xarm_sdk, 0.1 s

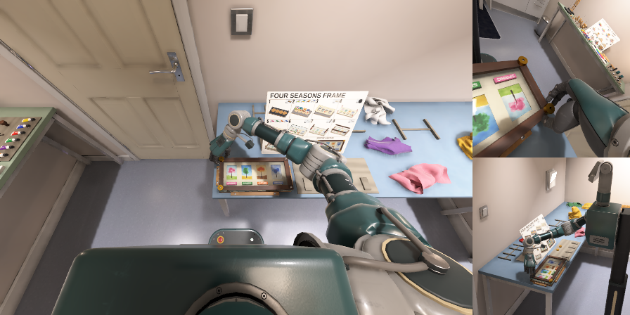R 463 67 834, 2 0 -100, -53 85 -1, 29, tips 15 24 124, 24 69 125, 6 69 125, -10 40 66, -21 39 59. Base. Head 0 62. Camera 119 -2 1494, 47 0 -88, 0 -100 0
arm.set_servo_cartesian([463.3, 66.9, 833.7, -179.6, 1.0, -147.9])
arm.set_gripper_position(260)
arm.move_thumb(15.2, 24.5, 124.3)
arm.move_index(24.1, 69.0, 125.0)
arm.move_middle(5.9, 68.7, 125.2)
arm.move_ring(-10.0, 40.1, 65.9)
arm.move_little(-21.2, 39.3, 58.7)
base.move(0.0, 0.0, 0.0)
head.move(0.0, 61.9)

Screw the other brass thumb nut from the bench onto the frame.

arm.set_servo_cartesian([465.3, 67.2, 834.2, -179.7, 0.3, -121.4])
arm.set_gripper_position(262)
arm.move_thumb(15.3, 24.4, 124.3)
arm.move_middle(5.9, 68.6, 125.2)
arm.move_ring(-10.1, 40.1, 65.8)
arm.move_little(-20.8, 39.3, 59.0)
base.move(0.0, 0.1, 0.0)
